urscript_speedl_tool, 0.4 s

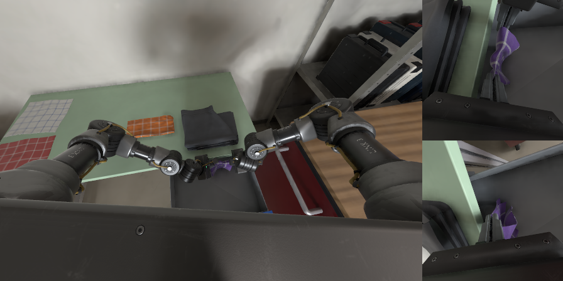R 124 725 328, -8 90 43, 17 43 -89, 2. L 2 726 305, 42 78 45, 17 43 -89, 4. Base. Head 3 58. Camera 1512, 0 85 53, 100 0 0

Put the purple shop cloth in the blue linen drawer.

speedl(in_tool([-0.001, 0.059, -0.007, 0.02, 0.00, 0.00]), a=5) # right
rq_move(252) # right
speedl(in_tool([0.001, 0.060, -0.005, 0.04, 0.01, 0.01]), a=5) # left
rq_move(255) # left
set_base([0.000, 0.000, 0.000])
set_head([0.00, 0.00])
